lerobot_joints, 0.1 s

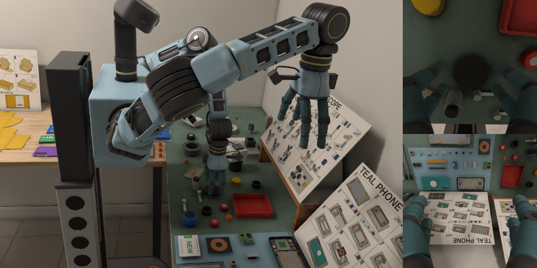R joints 159 44 -140 73 -50 110 106, 443 -359 1226, 0 0 -100, 0 100 0, 112, tips 19 -66 131, 19 66 131, -19 66 131, -19 -66 131. L joints 127 -8 -134 108 -54 39 -7, 344 -25 837, 0 0 -100, -1 -100 0, 65, tips 19 41 131, 19 -40 131, -19 -40 131, -19 40 131. Torso joints 650. Base. Camera 116 -973 1530, 16 88 -46, 99 -14 7
{"right_j1.pos": 159.5, "right_j2.pos": 43.5, "right_j3.pos": -139.6, "right_j4.pos": 73.3, "right_j5.pos": -49.8, "right_j6.pos": 109.8, "right_j7.pos": 105.5, "right_grip.pos": 100, "right_thumb_x.pos": 18.6, "right_thumb_y.pos": -65.8, "right_thumb_z.pos": 131.2, "right_index_x.pos": 18.6, "right_index_y.pos": 65.7, "right_index_z.pos": 131.2, "right_middle_x.pos": -18.6, "right_middle_y.pos": 65.7, "right_middle_z.pos": 131.2, "right_ring_x.pos": -18.6, "right_ring_y.pos": -65.7, "right_ring_z.pos": 131.2, "left_j1.pos": 127.1, "left_j2.pos": -8.3, "left_j3.pos": -134.4, "left_j4.pos": 108.4, "left_j5.pos": -54.0, "left_j6.pos": 39.1, "left_j7.pos": -7.1, "left_grip.pos": 58, "left_thumb_x.pos": 18.6, "left_thumb_y.pos": 40.9, "left_thumb_z.pos": 130.8, "left_index_x.pos": 18.6, "left_index_y.pos": -40.4, "left_index_z.pos": 131.2, "left_middle_x.pos": -18.6, "left_middle_y.pos": -40.4, "left_middle_z.pos": 131.2, "left_ring_x.pos": -18.6, "left_ring_y.pos": 40.4, "left_ring_z.pos": 131.2, "t1.pos": 649.6, "forward.pos": 0.0, "left.pos": 0.0, "turn_left.pos": 0.0}

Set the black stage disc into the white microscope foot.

{"right_j1.pos": 159.5, "right_j2.pos": 43.4, "right_j3.pos": -139.6, "right_j4.pos": 73.1, "right_j5.pos": -49.7, "right_j6.pos": 109.9, "right_j7.pos": 105.5, "right_grip.pos": 100, "right_thumb_x.pos": 18.6, "right_thumb_y.pos": -65.8, "right_thumb_z.pos": 131.2, "right_index_x.pos": 18.6, "right_index_y.pos": 65.7, "right_index_z.pos": 131.2, "right_middle_x.pos": -18.6, "right_middle_y.pos": 65.7, "right_middle_z.pos": 131.2, "right_ring_x.pos": -18.6, "right_ring_y.pos": -65.7, "right_ring_z.pos": 131.2, "left_j1.pos": 124.5, "left_j2.pos": -8.8, "left_j3.pos": -135.0, "left_j4.pos": 107.7, "left_j5.pos": -57.4, "left_j6.pos": 38.3, "left_j7.pos": -4.9, "left_grip.pos": 59, "left_thumb_x.pos": 18.6, "left_thumb_y.pos": 41.1, "left_thumb_z.pos": 130.8, "left_index_x.pos": 18.6, "left_index_y.pos": -40.7, "left_index_z.pos": 131.2, "left_middle_x.pos": -18.6, "left_middle_y.pos": -40.7, "left_middle_z.pos": 131.2, "left_ring_x.pos": -18.6, "left_ring_y.pos": 40.8, "left_ring_z.pos": 131.2, "t1.pos": 648.9, "forward.pos": 0.1, "left.pos": 0.0, "turn_left.pos": 0.0}
